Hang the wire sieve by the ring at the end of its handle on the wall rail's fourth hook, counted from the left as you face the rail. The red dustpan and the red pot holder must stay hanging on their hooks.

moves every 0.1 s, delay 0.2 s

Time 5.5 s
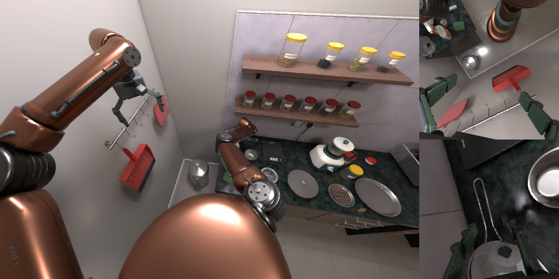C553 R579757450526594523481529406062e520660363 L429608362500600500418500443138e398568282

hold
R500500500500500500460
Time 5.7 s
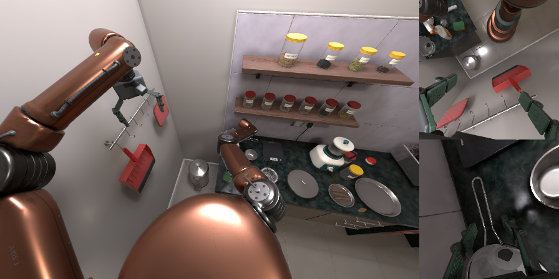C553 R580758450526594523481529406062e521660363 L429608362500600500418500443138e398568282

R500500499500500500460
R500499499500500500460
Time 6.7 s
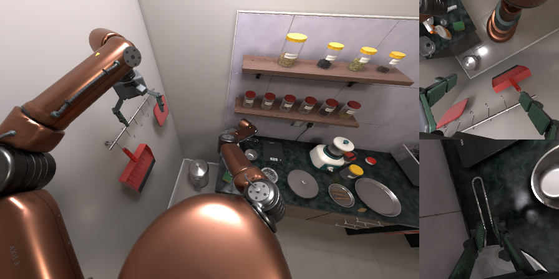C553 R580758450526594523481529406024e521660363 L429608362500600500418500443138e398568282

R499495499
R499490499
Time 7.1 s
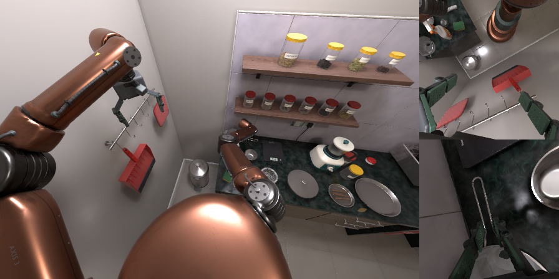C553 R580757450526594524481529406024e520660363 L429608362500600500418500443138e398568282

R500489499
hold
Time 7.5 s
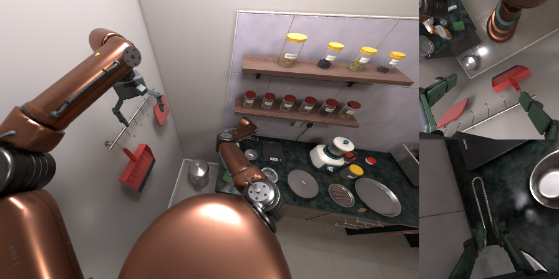C553 R580753450526594523481529406024e518658364 L429608362500600500418500443138e398568282

R495495500501499498500
R488491500502499495500
R475482501505498489500e456495488
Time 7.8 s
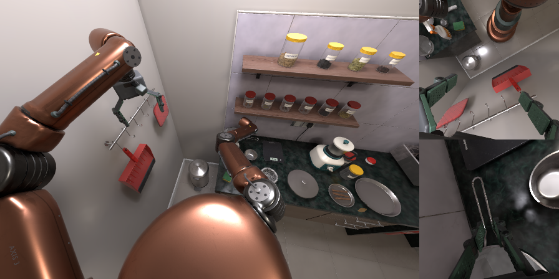C553 R580753450526594523481529406024e518658364 L429608362500600500418500443138e398568282

R463475502507497484500
R450468504509495479500
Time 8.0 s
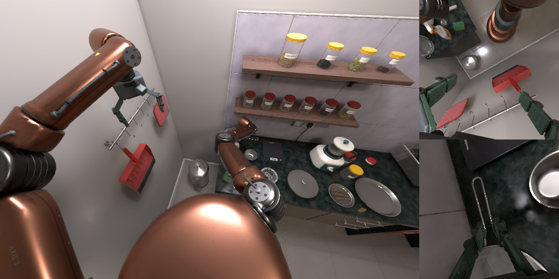C553 R577752450529593525483530406024e512657362 L429608362500600500418500443138e398568282

R442466506510494475500
R436467510511492474500
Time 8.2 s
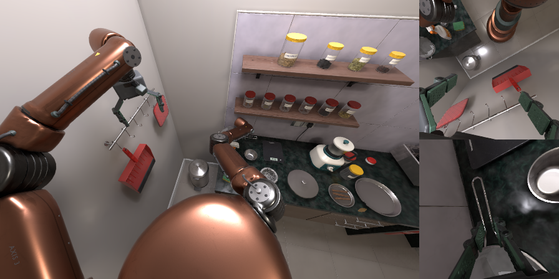C553 R572748450537588529487536408024e501657358 L429608362500600500418500443138e398568282

R432471513512491474500
R430477517512489476500
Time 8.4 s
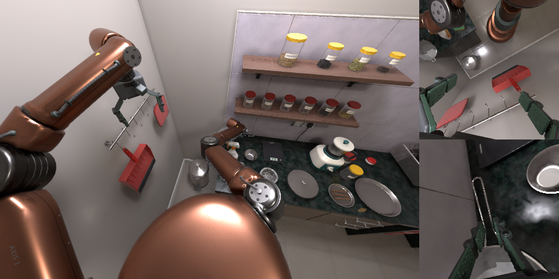C553 R562742452548580536496542409024e490658351 L429608362500600500418500443138e398568282

R428483520512487478500
R427490524513485479500
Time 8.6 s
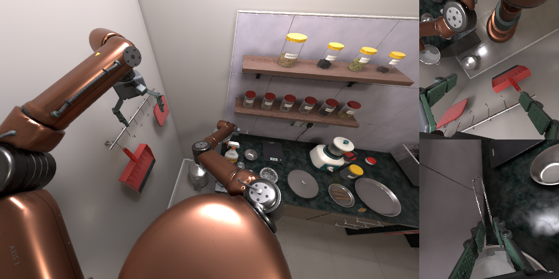C553 R551738454557570543508548413024e484661344 L429608362500600500418500443138e398568282

R428496525513482481500
R432503524513480484500
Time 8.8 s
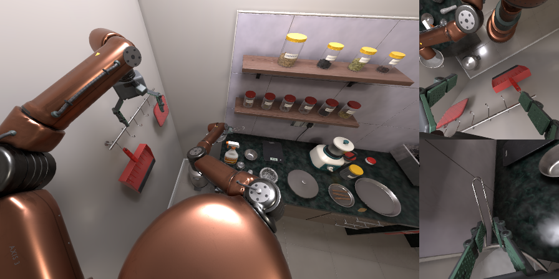C553 R539735457562559552521552417024e483666339 L429608362500600500418500443138e398568282

R436506524513477486500
R441507521512476488500
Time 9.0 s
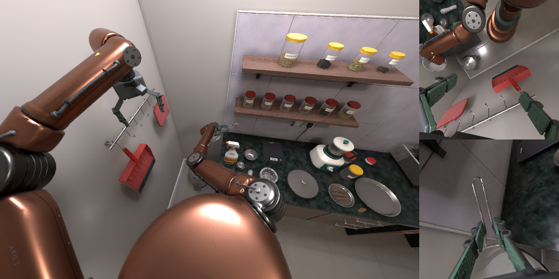C553 R527734462563547562535554424024e485671336 L429608362500600500418500443138e398568282

R446507518511475489500
R451505514510474490500
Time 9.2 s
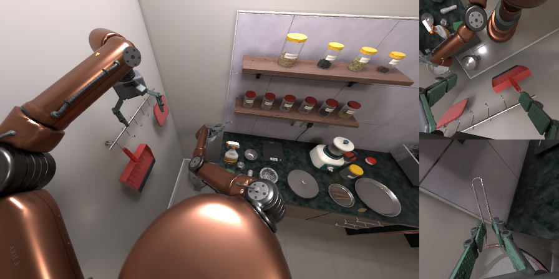C553 R517735466557537573549556433024e488676335 L429608362500600500418500443138e398568282

R455503511510474490500
R458500507509473490500
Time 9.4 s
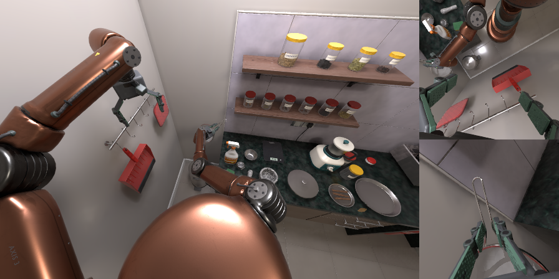C553 R508736469549529582561556444024e491679334 L429608362500600500418500443138e398568282

R460497503509473490500
R462493500508473489500
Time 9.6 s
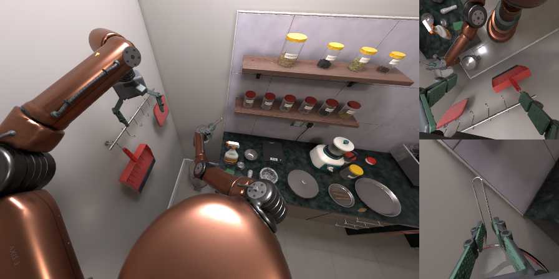C553 R500737470537522590572555457024e494683332 L429608362500600500418500443138e398568282

R464489496508473489500
R466485493507474489500
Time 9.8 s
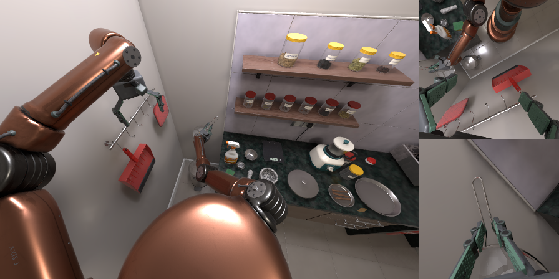C553 R494737471524515596581552472024e496688328 L429608362500600500418500443138e398568282

R467481490507474489500
R468478487506474488500
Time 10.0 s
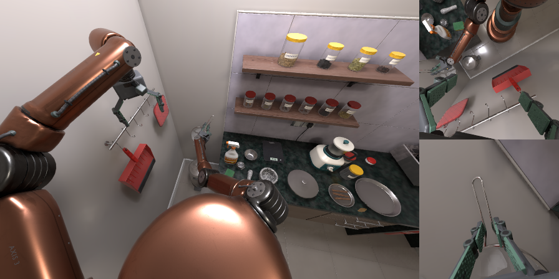C553 R488735470510510599587547487024e499692324 L429608362500600500418500443138e398568282

R469475484506474487500
R469472481505474487500
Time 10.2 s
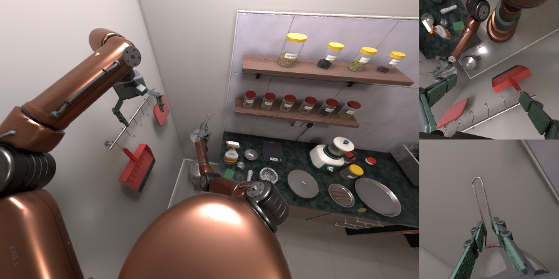C553 R482733469496507600591542501024e501696320 L429608362500600500418500443138e398568282

R470469479505474487500
R470466476505474487500e529518486
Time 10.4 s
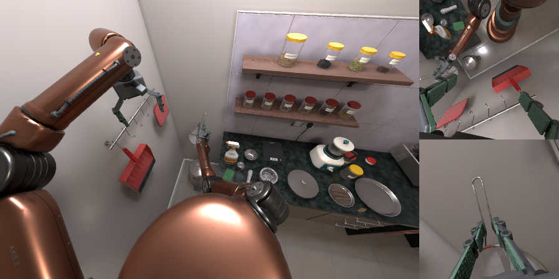C553 R477729466481505598592534516024e504699316 L429608362500600500418500443138e398568282

R471464475504474486500e531516490
R471462472503474486500
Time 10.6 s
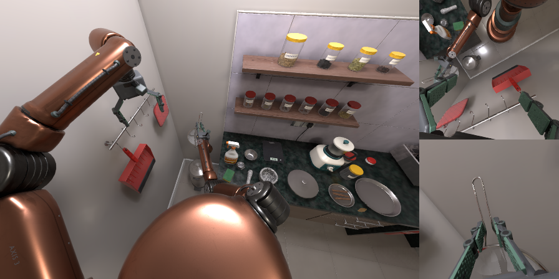C553 R472724463467505594591527530024e507702313 L429608362500600500418500443138e398568282

R471459470503474486500
R472456468502474486500
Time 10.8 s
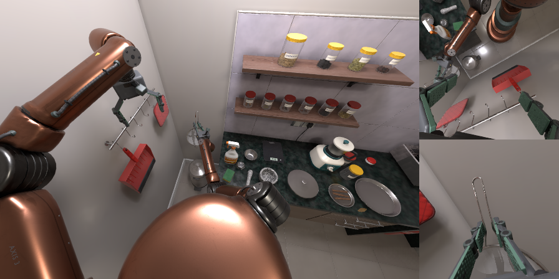C553 R467718458454506589588519544024e512704312 L429608362500600500418500443138e398568282

R471454467501474486500
R472452465500474486500
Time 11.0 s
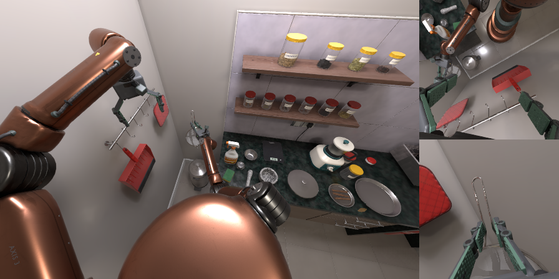C553 R462712453442510581581512557024e516705312 L429608362500600500418500443138e398568282

R472450464499474486500
R471448462498474486500
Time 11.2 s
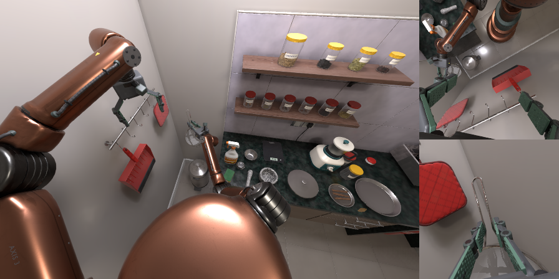C553 R457705448432515572573505568024e519705314 L429608362500600500418500443138e398568282

R471447461496474486500
R471445459494474486500
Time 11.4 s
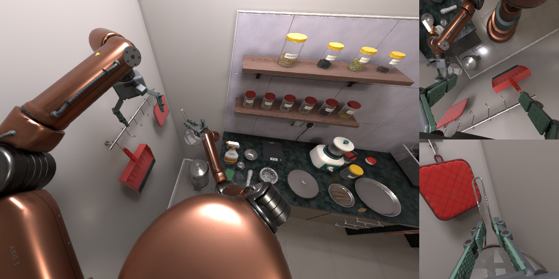C553 R452697442424522561563500578024e522704318 L429608362500600500418500443138e398568282

R472445458492474486500e507471551
R473445458490475487500e501465553
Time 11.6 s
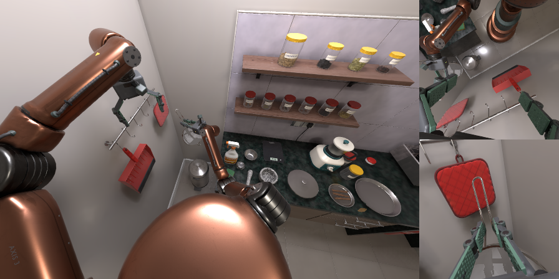C553 R447689435418530549551498586024e524701324 L429608362500600500418500443138e398568282

R473446458489476488500e494460553
R475448459487478489500
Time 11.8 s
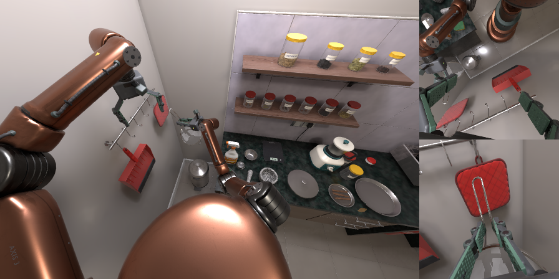C553 R442680428415539535538499593024e524697333 L429608362500600500418500443138e398568282

R476451461486480490500
R478456464485483491500
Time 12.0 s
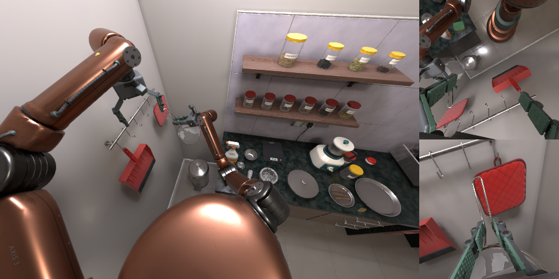C553 R438672421414547521525503597024e523690341 L429608362500600500418500443138e398568282

R481461468485486493500
R486470476488490495500
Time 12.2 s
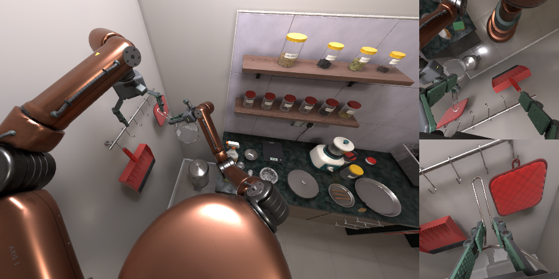C553 R434665414416553508515510598024e519683347 L429608362500600500418500443138e398568282

R491479484491493497500
hold
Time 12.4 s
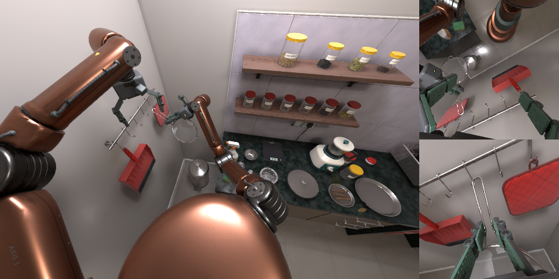C553 R431658409418557497508518598024e516677351 L429608362500600500418500443138e398568282

R498494496
hold
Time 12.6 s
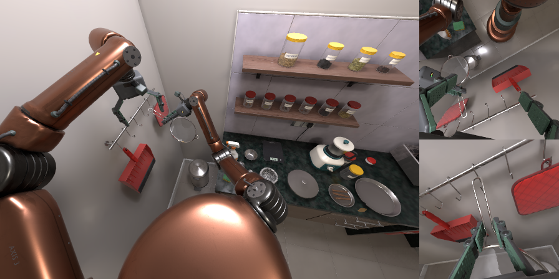C553 R430655407419558491505522597024e514675352 L429608362500600500418500443138e398568282

hold
hold
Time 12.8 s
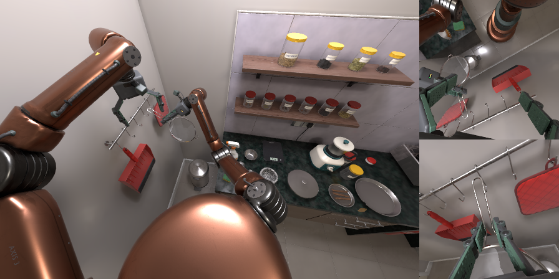C553 R429655406419558489504523597024e514675352 L429608362500600500418500443138e398568282

R500499500500500499500
hold
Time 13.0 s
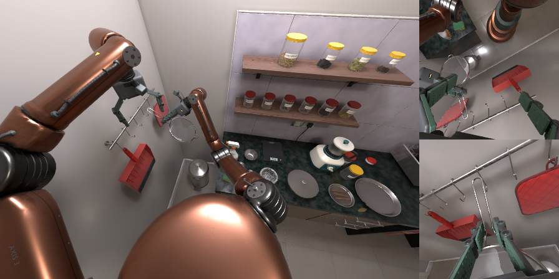C553 R429655406419558489504523597024e514675352 L429608362500600500418500443138e398568282

hold
R497501500
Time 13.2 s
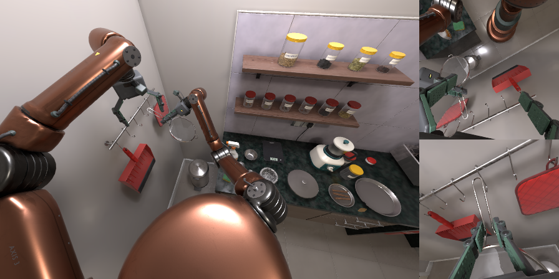C553 R429655406419558489504523597024e514674353 L429608362500600500418500443138e398568282

R494503500
R487506501
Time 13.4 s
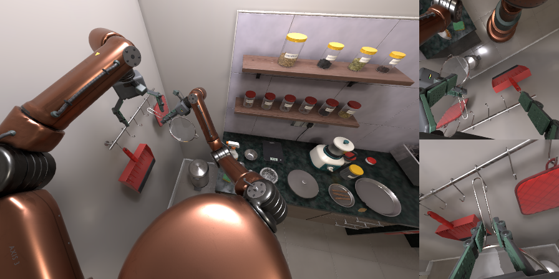C553 R429655406419558489504523597024e514674353 L429608362500600500418500443138e398568282

R484509502
R485511502
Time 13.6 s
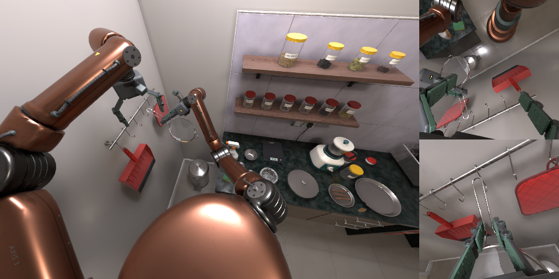C553 R427656407419558489504523597024e513674352 L429608362500600500418500443138e398568282

R490512501
R495512500
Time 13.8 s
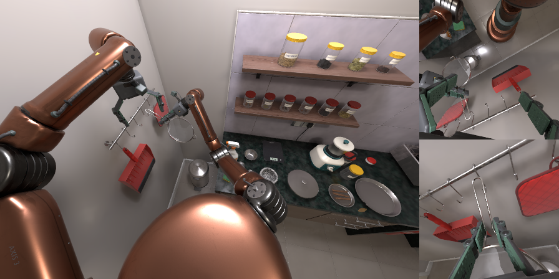C553 R425658407419558489504524597024e512674352 L429608362500600500418500443138e398568282

R498512499
R500511499
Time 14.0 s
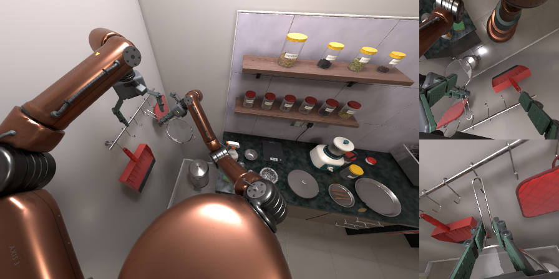C553 R423660407419558489504523597024e512675351 L429608362500600500418500443138e398568282

R500510499
R500508499
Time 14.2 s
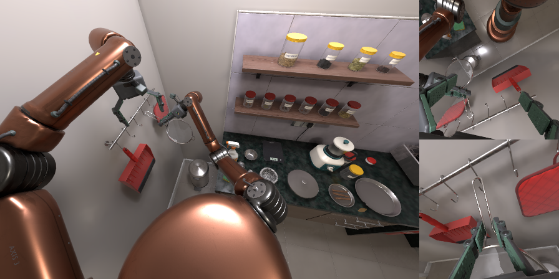C553 R423662407419558489504523597024e512676351 L429608362500600500418500443138e398568282

R500506499
hold
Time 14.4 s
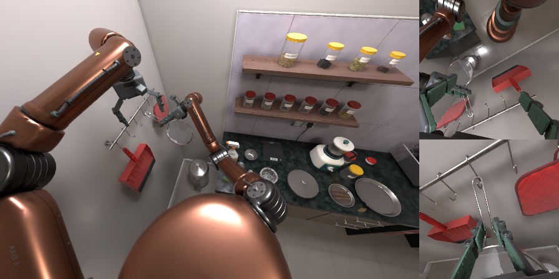C553 R423663407419558489504523597024e512677350 L429608362500600500418500443138e398568282

hold
hold
